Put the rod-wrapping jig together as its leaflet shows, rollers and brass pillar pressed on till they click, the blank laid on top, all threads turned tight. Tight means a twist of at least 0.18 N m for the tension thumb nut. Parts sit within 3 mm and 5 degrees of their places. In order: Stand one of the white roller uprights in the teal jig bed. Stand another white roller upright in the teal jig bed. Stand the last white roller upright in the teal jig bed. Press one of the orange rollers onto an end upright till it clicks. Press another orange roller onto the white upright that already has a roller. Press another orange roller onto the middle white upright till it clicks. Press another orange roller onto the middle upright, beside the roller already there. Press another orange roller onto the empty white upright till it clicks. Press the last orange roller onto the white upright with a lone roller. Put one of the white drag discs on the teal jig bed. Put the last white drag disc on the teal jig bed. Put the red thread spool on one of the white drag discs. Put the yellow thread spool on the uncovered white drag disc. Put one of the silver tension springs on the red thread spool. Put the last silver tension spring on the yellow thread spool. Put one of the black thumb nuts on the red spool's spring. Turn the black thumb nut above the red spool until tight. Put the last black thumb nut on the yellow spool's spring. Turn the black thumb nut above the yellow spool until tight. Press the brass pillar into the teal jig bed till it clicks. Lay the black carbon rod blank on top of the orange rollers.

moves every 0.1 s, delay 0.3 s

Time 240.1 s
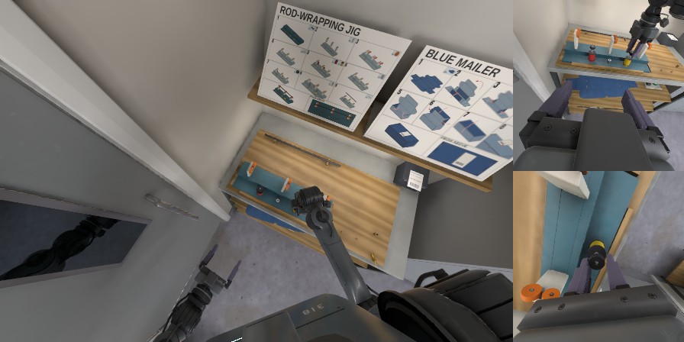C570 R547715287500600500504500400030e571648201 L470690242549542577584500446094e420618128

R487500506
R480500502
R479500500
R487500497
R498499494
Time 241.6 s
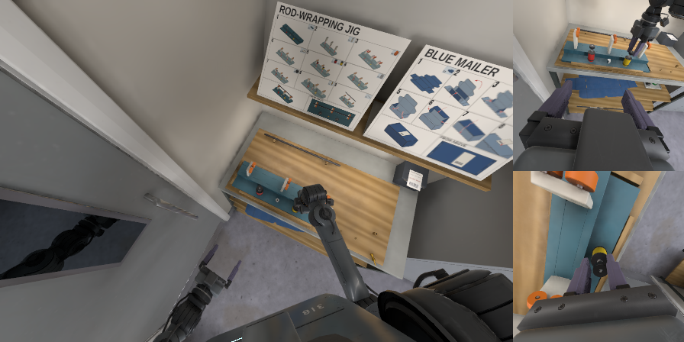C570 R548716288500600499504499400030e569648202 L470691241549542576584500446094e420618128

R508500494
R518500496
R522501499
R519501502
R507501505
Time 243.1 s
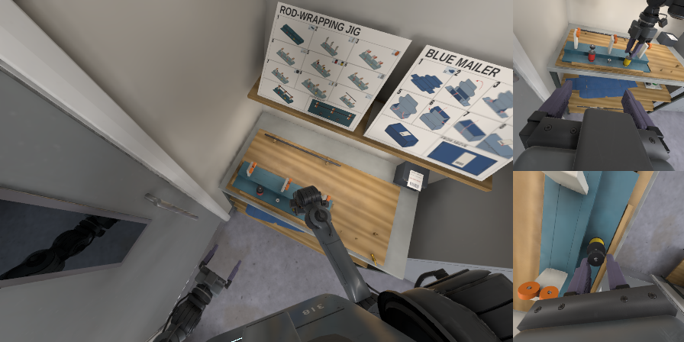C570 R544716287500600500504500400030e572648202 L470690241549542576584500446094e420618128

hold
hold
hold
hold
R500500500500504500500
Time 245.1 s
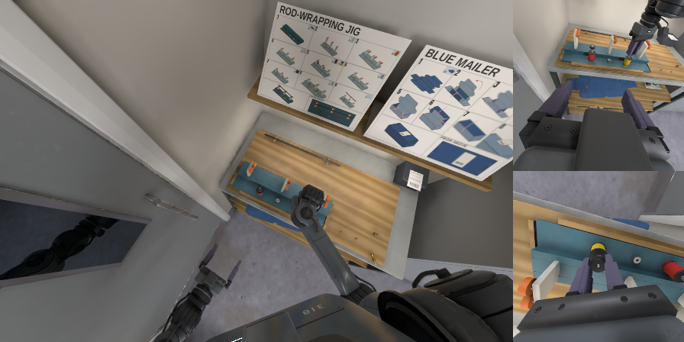C570 R547716288500600500400500505026e568649207 L470690241549542576584500446094e420618128

R500500500500527500500
R500500500500515500500
R500500501500505500500
hold
R500500500500501500500
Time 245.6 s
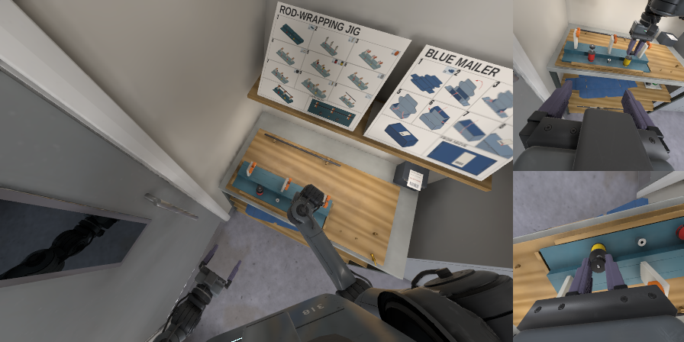C570 R547716288500600500415500552026e566650210 L470690241549542576584500446094e420618128

R500500500500501500512
hold
hold
hold
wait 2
R500498501500500500494
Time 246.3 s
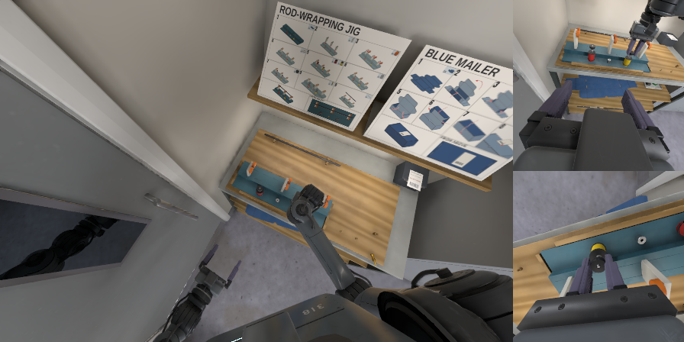C570 R547716288500600500416500554026e566650210 L470690241549542576584500446094e420618128

R500487501
R500475499e548497513
R501464492e561491512
R499458481e563485514
R497460468
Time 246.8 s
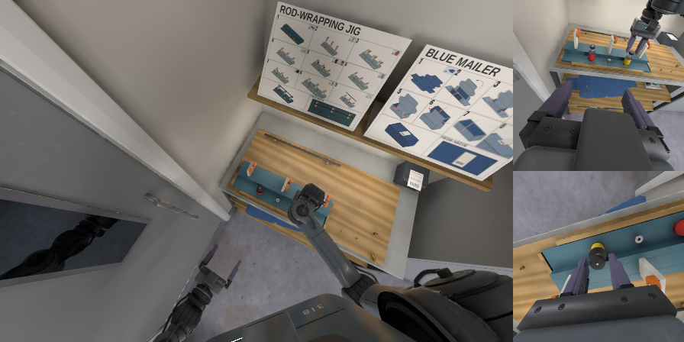C570 R547712288500600500416500554038e571650213 L470690241549542576584500446094e420618128

R496468460
R496479462
R497488471
R498495485
hold
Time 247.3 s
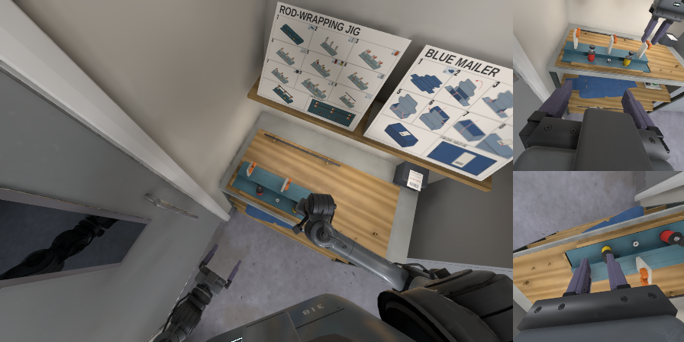C570 R545692273500600500416500554032e603641218 L470690241549542576584500446094e420618128

R499499500
hold
hold
R501501501501498499500
R504503505502493497500
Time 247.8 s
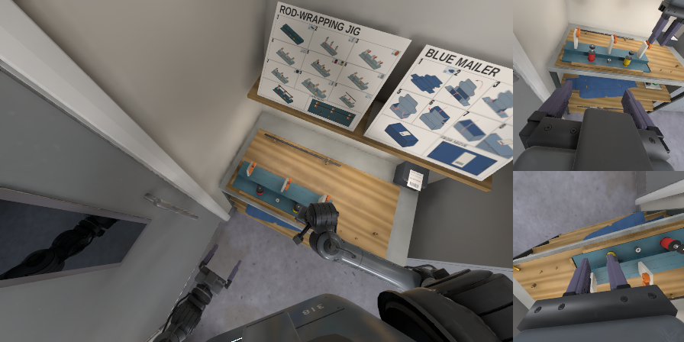C570 R544690268500600500416500554032e609638218 L470690241549542576584500446094e420618128

R509506510504486495500
R514508514507478493500
R516510517508470490500
R517511521509463488500e517487507
R516512523509456486500e519485506
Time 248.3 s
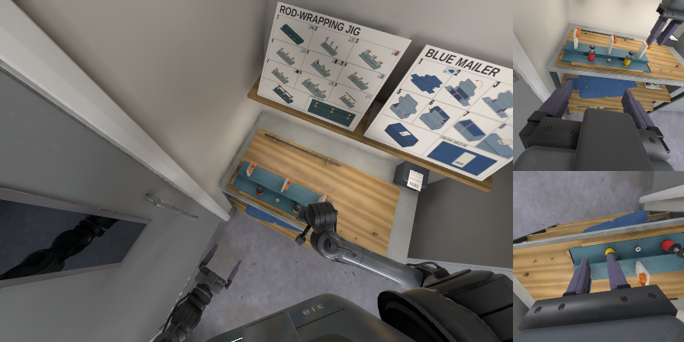C570 R547692271505600505408503540032e611637219 L470690241549542576584500446094e420618128

R515515521508450485500e521482509
R513517519506444484500e522480512
R510520513503440483500e523477513
R509524503500437483500e523474514
R511528492497435484500e522472514
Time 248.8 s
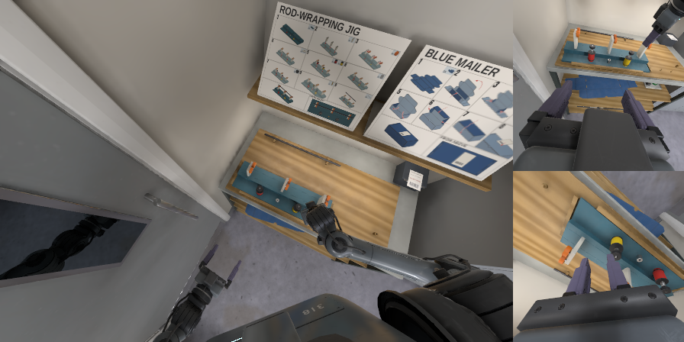C570 R556699282516594530412527462032e621630224 L470690241549542576584500446094e420618128

R515531480493435484500e521471514
R523531468490435486500e519469515
R532529458486438488500e518467516
R542525449483441490500e516467517
R549518446481446492500e513468516
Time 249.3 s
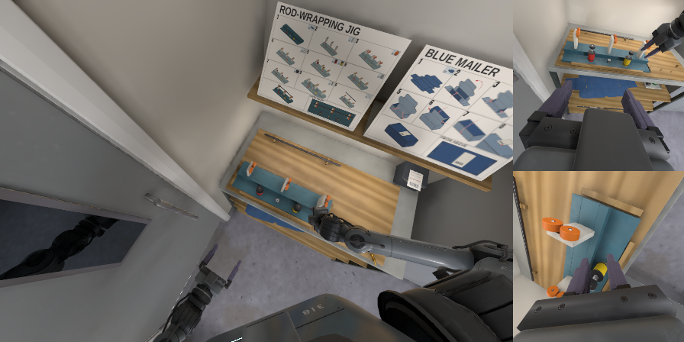C570 R563714279501593536516536408032e633615232 L470690241549542576584500446094e420618128

R556510445478452494500e511470515
R559500448477458496500e508472514
R559492452478465498500
R555487457479472499500
R547484465481478499500
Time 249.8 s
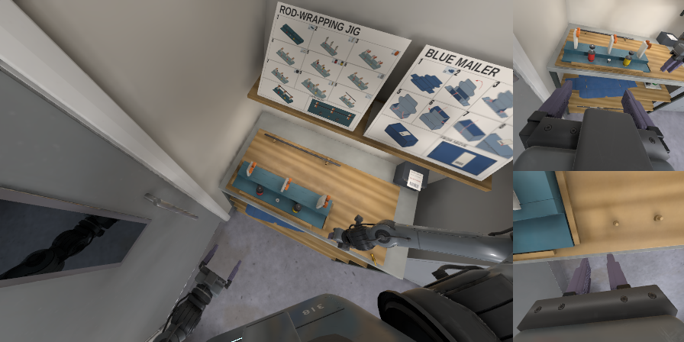C570 R589724250495600497594503465032e642598240 L470691241549542576584500446094e420618128

R537484473485483500500
R527486481489489500500
R517490488492494500500
R508496495496497500500
hold
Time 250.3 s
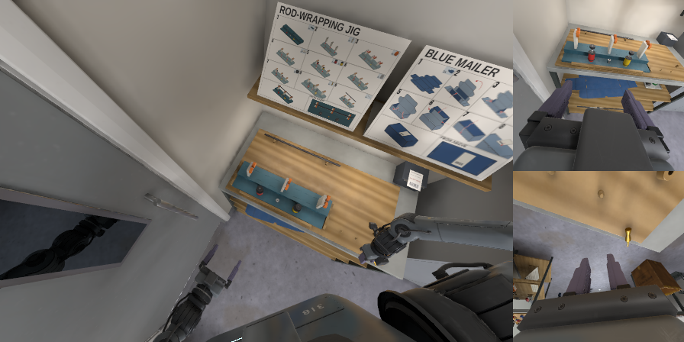C570 R613717230504593465600499508032e644586246 L470691241549542576584500446094e420618128

R499500500
hold
hold
hold
R510510503
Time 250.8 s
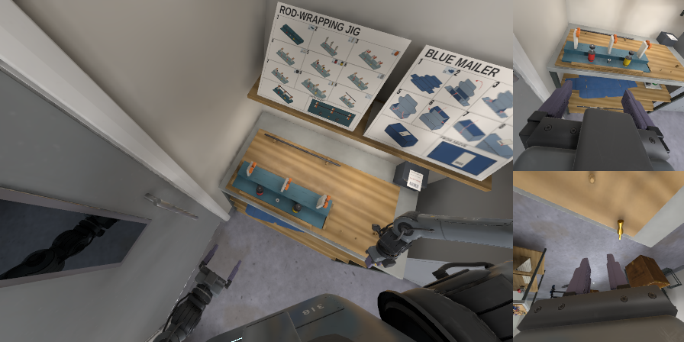C570 R617715227506591458599500514032e644584247 L470691241549542576584500446094e420618128

R520520506
R526526507
R528528508
R521527506
R512525504
R505520502
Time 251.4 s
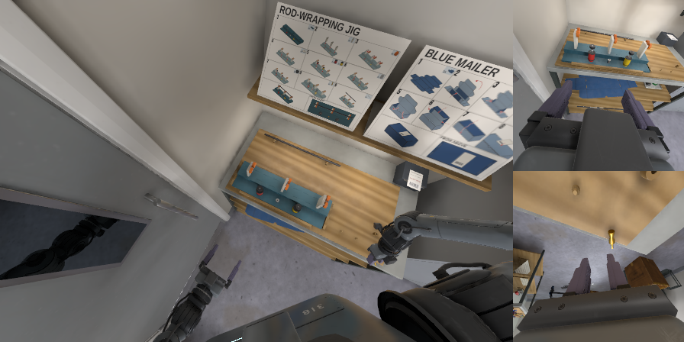C570 R625722229506591458599500514032e644589245 L470691241549542576584500446094e420618128

R502514501500500500468
R501507500
hold
hold
hold
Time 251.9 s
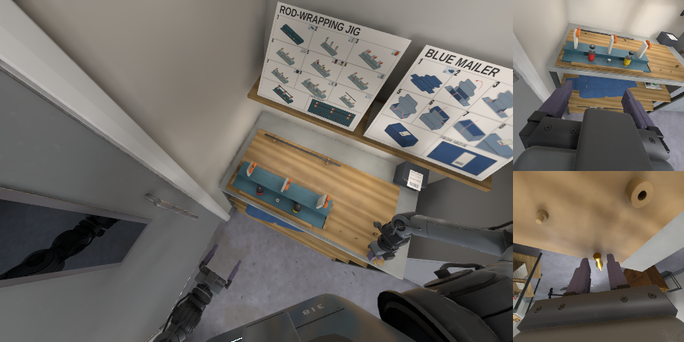C570 R632734230505590458599501514032e640600242 L470691241549542576584500446094e420618128

hold
R500498500
R500489500
R499479501501500500500
R497472503504500501500
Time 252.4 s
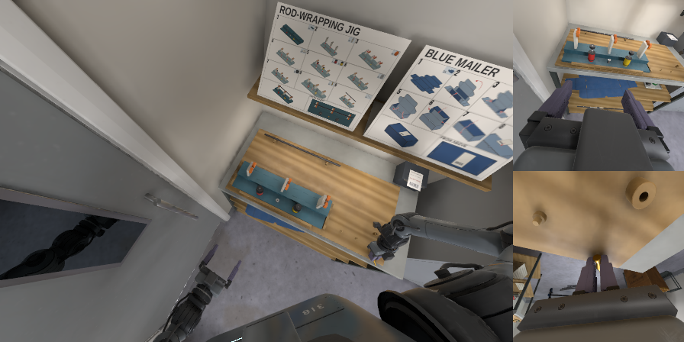C570 R632735230506591458599500514013e640600242 L470691241549542576584500446094e420618128

R491469506508500503500
R475468513513499505500
R459470520517498506500
R449476524519499507500
R445482527519499507500
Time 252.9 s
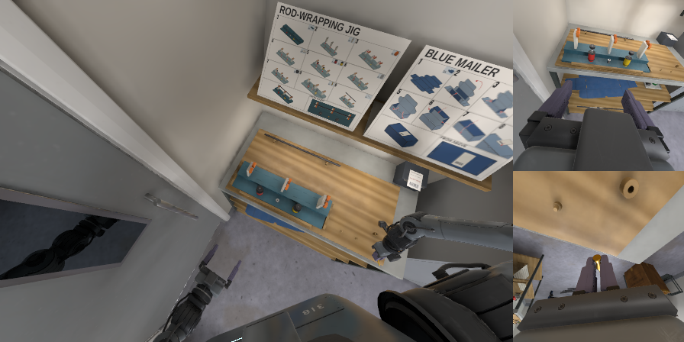C570 R630723232504593464599501514013e644586245 L470691241549542576584500446094e420618128

R444487529519499506500
R442490530519499506500
R442492529518498506500
R443494530518498505500
R442496531519499505500
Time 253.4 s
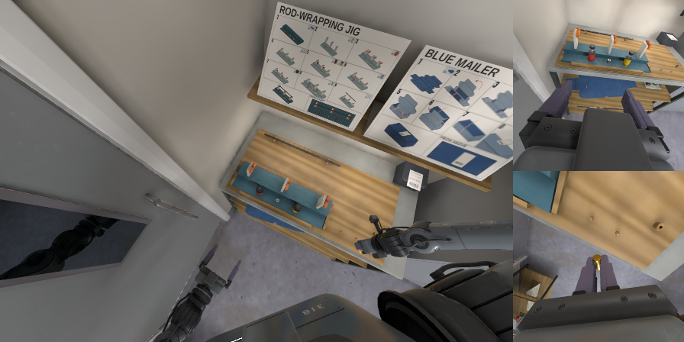C570 R603711246495600498598506518013e645574250 L470691241549542577584500446094e420618128

R442497531519499505500
R443499531518498505500
R443501532519498505500
R443502533520499504500
R444503532520499504500
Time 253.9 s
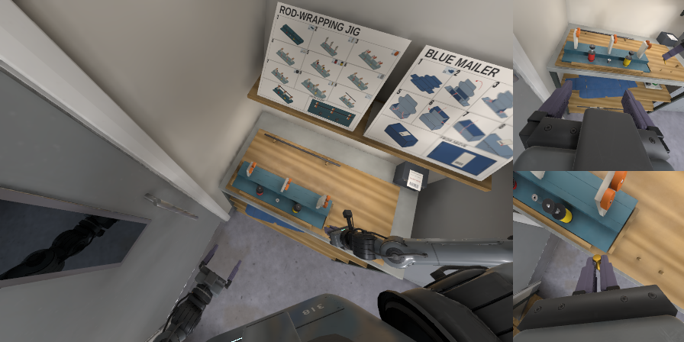C570 R574707262486595529597507522013e643593240 L470691241549542576584500446094e420618128

R444505534520499504500
R446507536521499505500
R451511535523499505500
R459514534523499504500
R476514525519499503500
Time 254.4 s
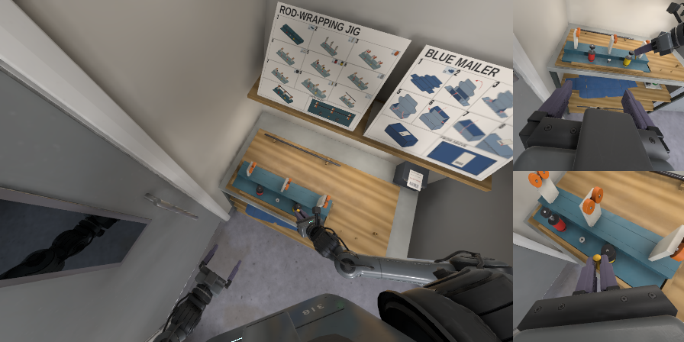C570 R541708283478575563596505527013e625626226 L470691241549542576584500446094e420618128

R493513517514499502500
R501510508508499502500
R500505503504499501500
hold
R500501501
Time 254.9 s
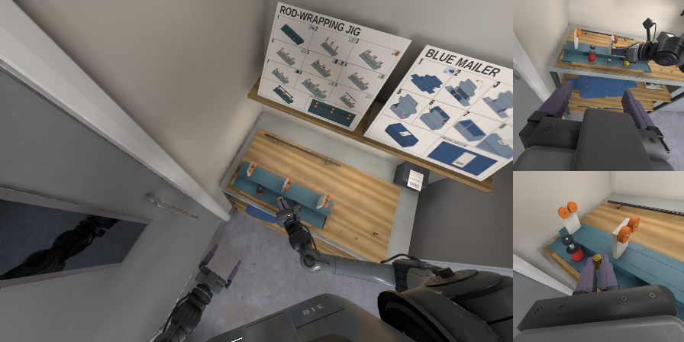C570 R525715299474546585596500529013e603642224 L470691241549542576584500446094e420618128

hold
hold
hold
R500505500
R500510500
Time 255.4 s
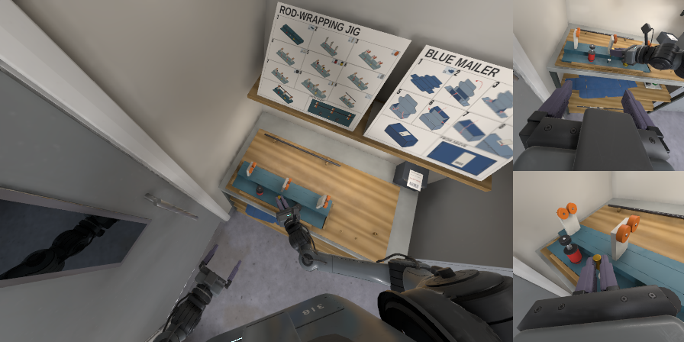C570 R525716300473542586595500530013e601643224 L470691241549542576584500446094e420618128

R500510500500501499500
R500508500
R500507500500500500500
R500506500
hold
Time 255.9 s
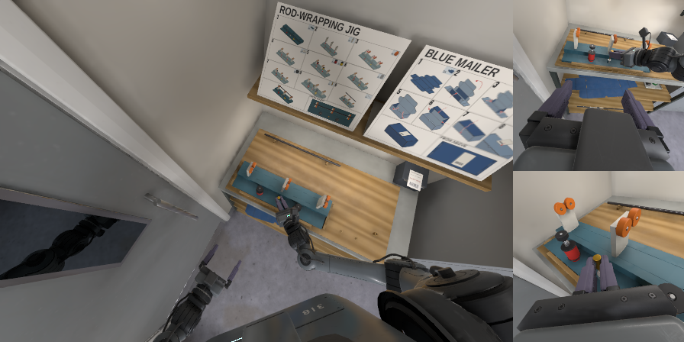C570 R525720300474542587596499529013e599644224 L470691241549542576584500446094e420618128

hold
hold
R500505500
R500510500
R500512499499500500500
R501511499498500499500
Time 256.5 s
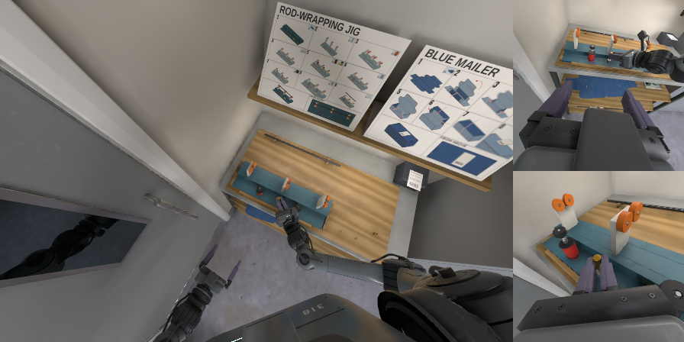C570 R525722300474542587596499529013e598645224 L470691241549542576584500446094e420618128

R502511499497500499500
R503514497496500498500
R502510498497500498500
R501504499499500499500
R501501500
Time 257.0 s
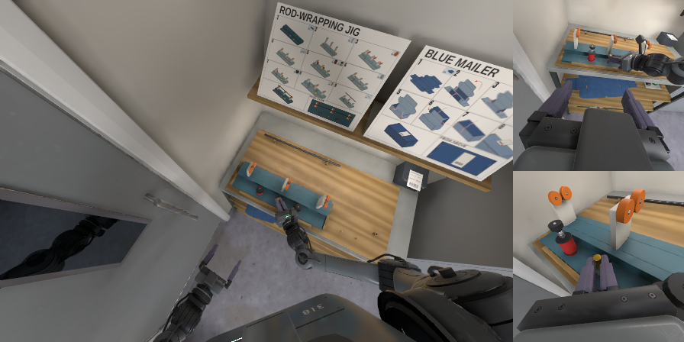C570 R525726300473543587596500529013e595646224 L470691241549542576584500446094e420618128

R500498500500500499500
R500497500
hold
hold
R500497500501500500514
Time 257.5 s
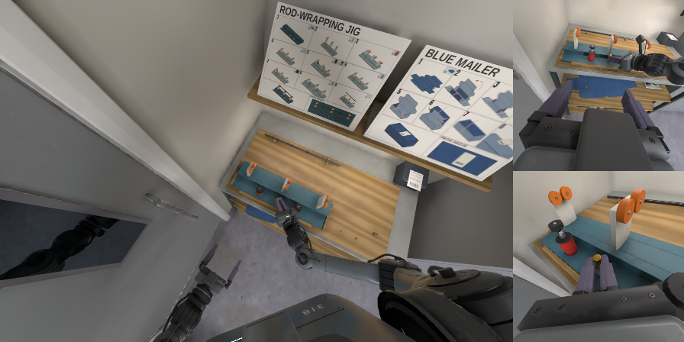C570 R525726300474543587596499529012e595645224 L470691241549542576584500446094e420618128

hold
hold
hold
hold
hold
R502497495
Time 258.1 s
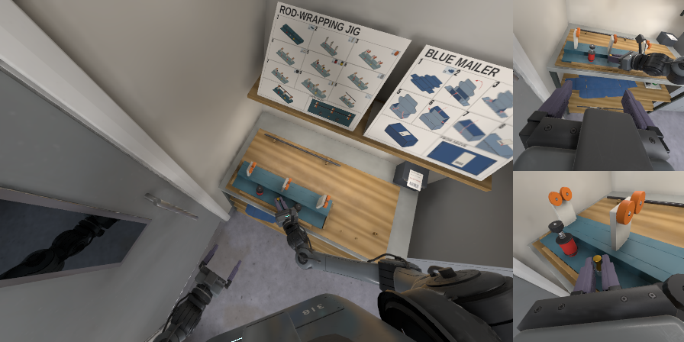C570 R525725300474543587596499529016e595645224 L470690241549542576584500446094e420618128

R504488488
R507481483499500501500
R507478483499501501500
R507473491496504505500
R507467503491509511500
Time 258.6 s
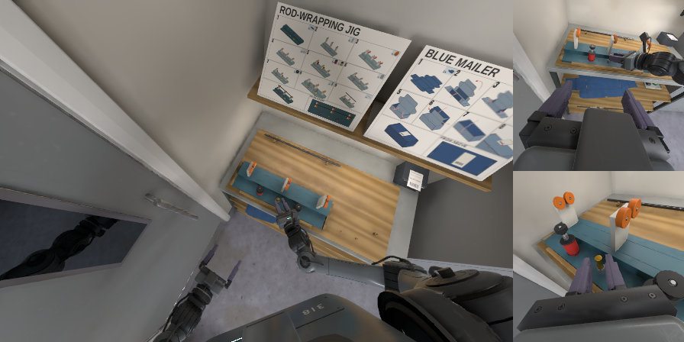C570 R525722297474542587596499529026e598644223 L470691241549542576584500446094e420618128

R511467515488514514500
R514473522486517516500
R516482525486518518500
R519488528486519517500
R520492530486520517500
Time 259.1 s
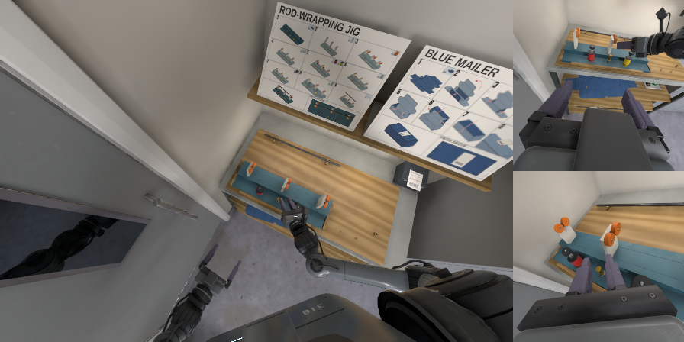C570 R530706295478549584597516516026e609638220 L470691241549542576584500446094e420618128

R520496531487520516500
R521500532488521515500
R522503533489522515500
R522505534489523515500e493506502
R522507535489524514500e485511499
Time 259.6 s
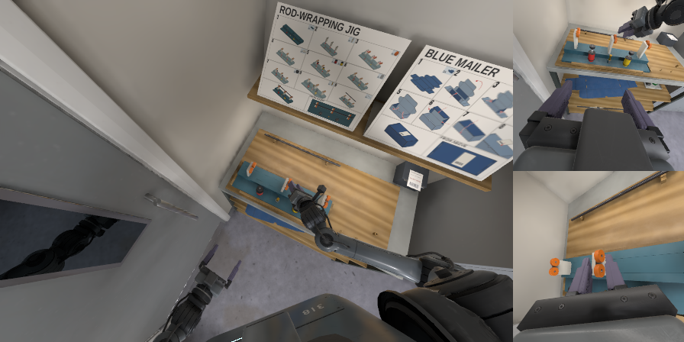C570 R542700312490566574582548468026e615634225 L470691241549542576584500446094e420618128

R522510535490524513500e476516500
R522512536491524513500
R522514536491525512500
R522516537492526511500
R521518537493526510500
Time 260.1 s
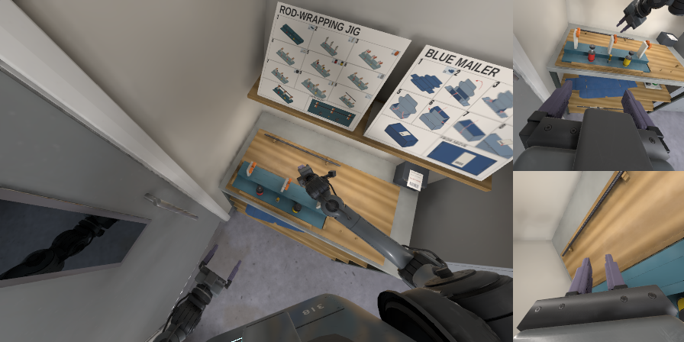C570 R554703330500577564548556432026e609639227 L470690241549542577584500446094e420618128

R521521537493527509500
R521524539494527508500
R519527540495527507500
R516527535496524506500
R510524527497518504500
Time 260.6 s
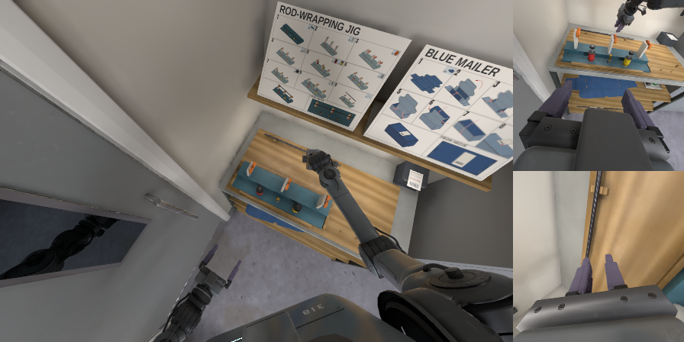C570 R568715352512587547490548413026e587647239 L470690241549542577584500446094e420618128

R507517517498512501500
R504507507
hold
R501500499500500500500
hold
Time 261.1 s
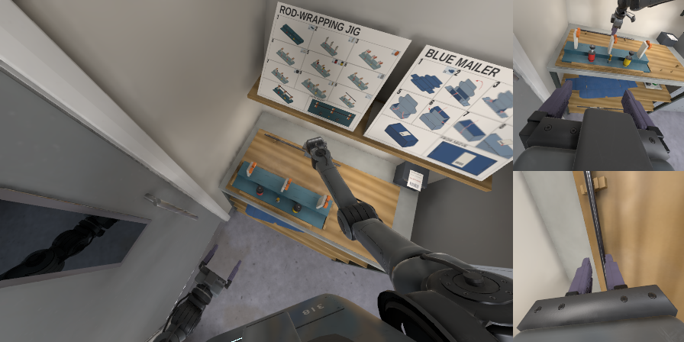C570 R574727367519591536457541419026e573642263 L470690242549542577584500446094e420618128

hold
hold
R499507501
R498514502
R498515502
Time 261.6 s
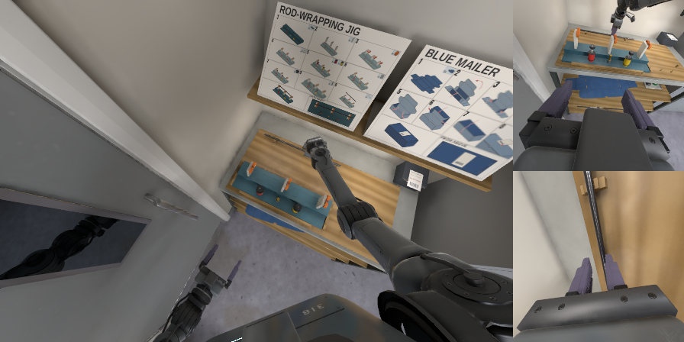C570 R574727367519591536457541420026e573642264 L470690241549542576584500446094e420618128

R499512501500499500481
R499507500
hold
hold
hold
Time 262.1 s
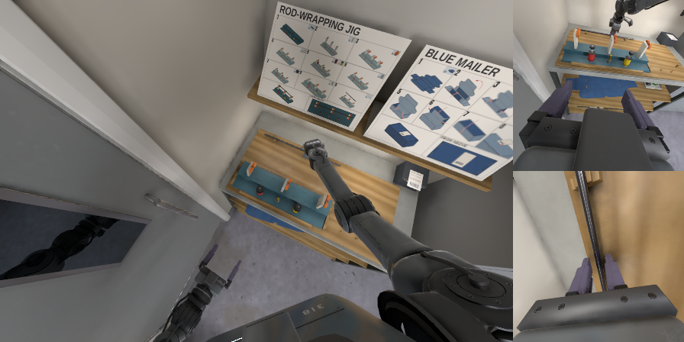C570 R574733367519591536457540419026e570639269 L470690241549542576584500446094e420618128

hold
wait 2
R500499500
R500489500
R501478500
R501474499
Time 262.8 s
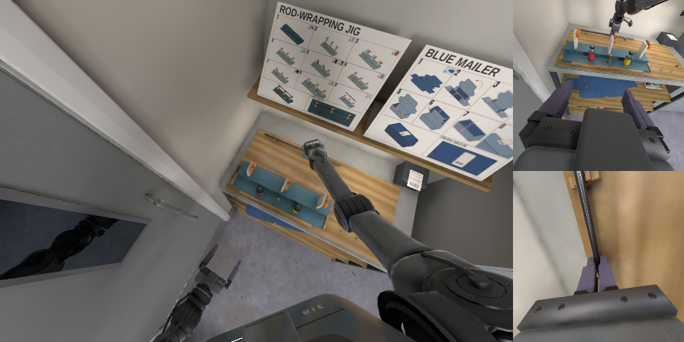C570 R573733368519591536457541419010e570639269 L470690241549542576584500446094e420618128

R499474496
R494475485e505511475
R490475472498500501500
R484474459497500502500
R481471453497500502500
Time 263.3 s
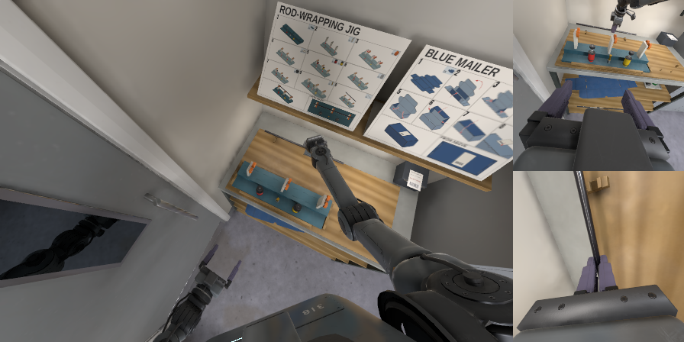C570 R573723367519591536457541419010e574642262 L470690241549542576584500446094e420618128

R478472448496500502500
R476474447495500502500
R476477446495500502500
R476480445494500502500
R475487445494500503500
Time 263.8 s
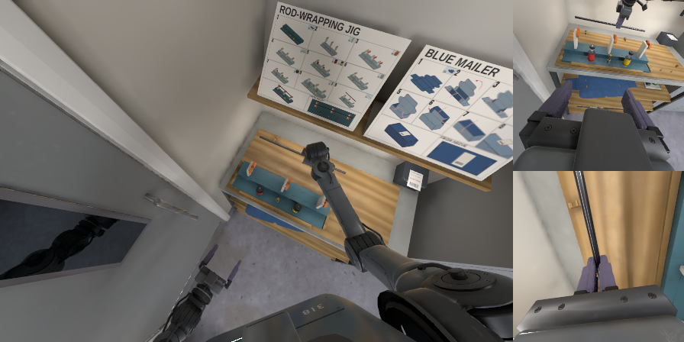C570 R565709348516593532457536418010e578649240 L470691241549542576584500446094e420618128

R476493448494500503500
R482504462495500502500
R489512478496500502500
R494510490
R497505496
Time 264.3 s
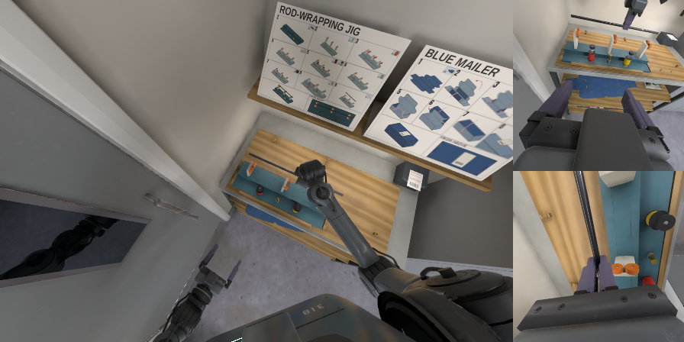C570 R550698315511597522455525414010e585649223 L470690241549542576584500446094e420618128

R500502499499500500500
hold
hold
hold
R499507501
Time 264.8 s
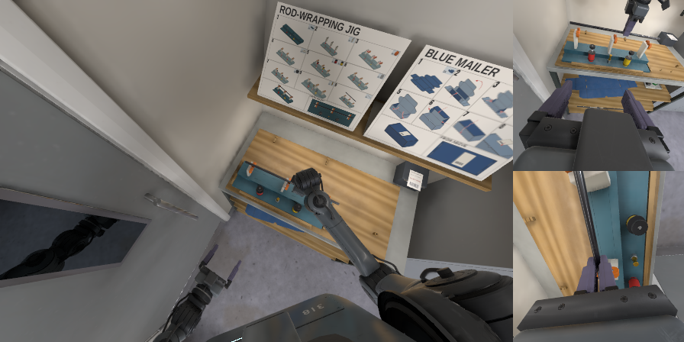C570 R547702309510598518454521413010e584649220 L470690241549542576584500446094e420618128

R498513501
R498512501
R499508500
R500506500
R500506500
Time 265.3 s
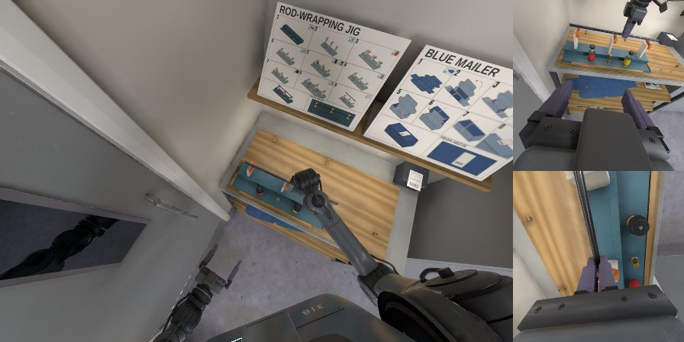C570 R546705309510598518454520413010e583649220 L470690241549542576584500446094e420618128

hold
hold
hold
R500501500501500500516
hold
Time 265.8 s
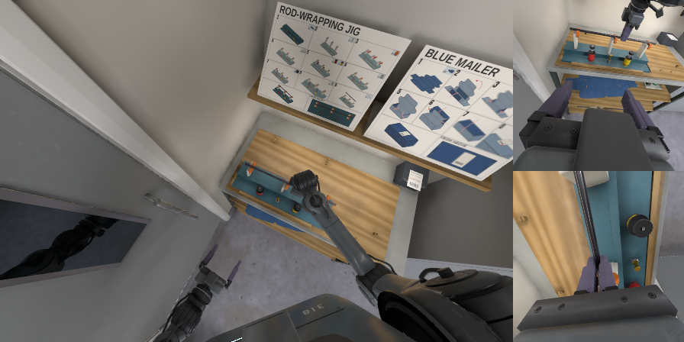C570 R546708309509598518454520413010e582649220 L470690241549542576584500446094e420618128

R500501500500500500500
hold
hold
hold
R500495499
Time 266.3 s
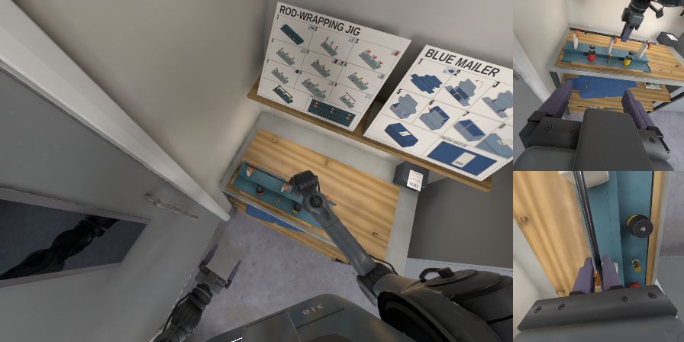C570 R546708309510598519454521414019e583649220 L470691241549542576584500446094e420618128

R499487498
R497482493
R493479485
R489477478
R486477474
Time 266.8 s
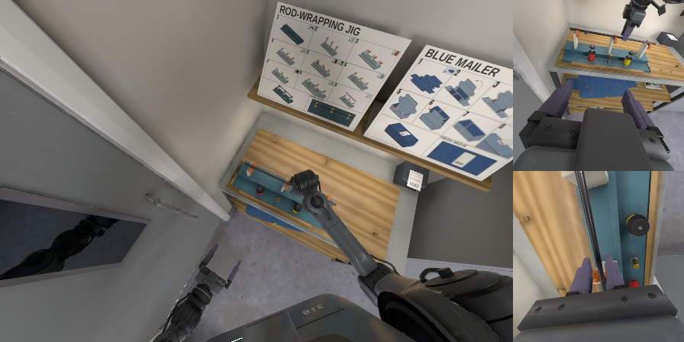C570 R546704309510598519454521414026e584649220 L470690241549542576584500446094e420618128

R484480468
R481484461
R482488462e525489517
R485492470e517492516
R490495482
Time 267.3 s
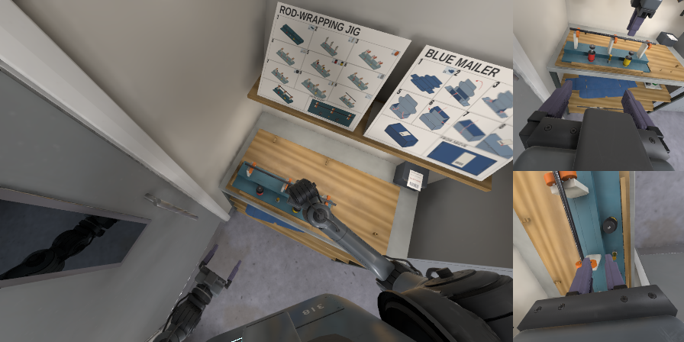C570 R538692294510598519454521414026e595645221 L470690241549542576584500446094e420618128

R496498492
hold
hold
hold
hold
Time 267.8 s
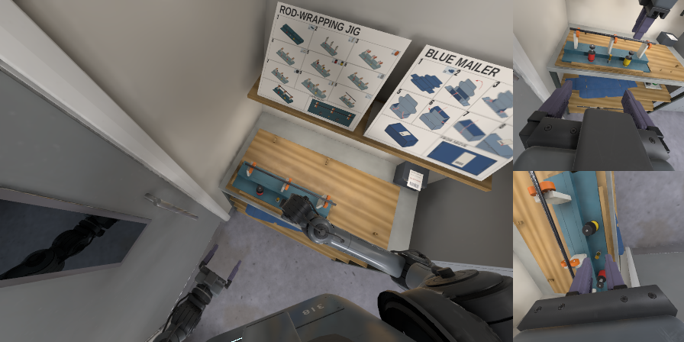C570 R532689283510598519454521414026e604641227 L470690241549542576584500446094e420618128

hold
hold
hold
hold
hold
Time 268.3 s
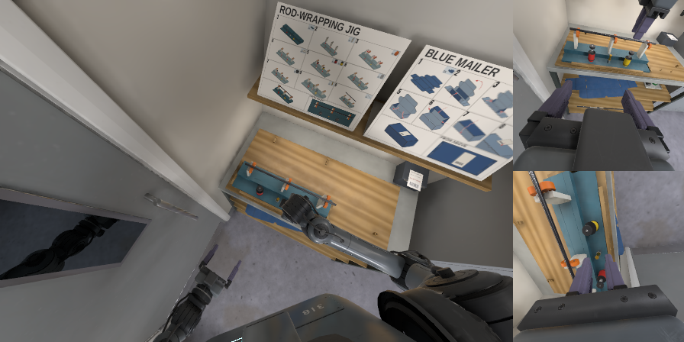C570 R532689283510598519454521413026e604642227 L470690241549542576584500446094e420618128

hold
hold
hold
hold
hold
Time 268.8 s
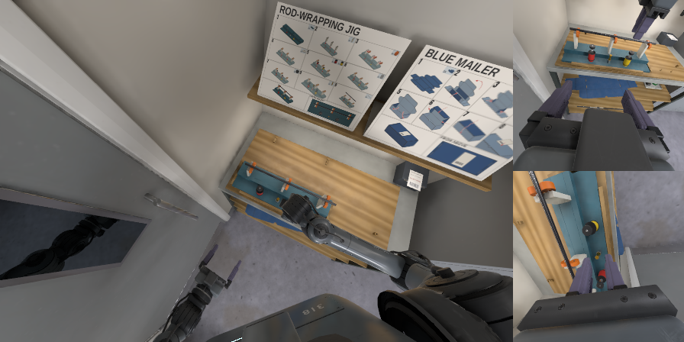C570 R532689283510598519454521413026e604642227 L470690241549542576584500446094e420618128

done
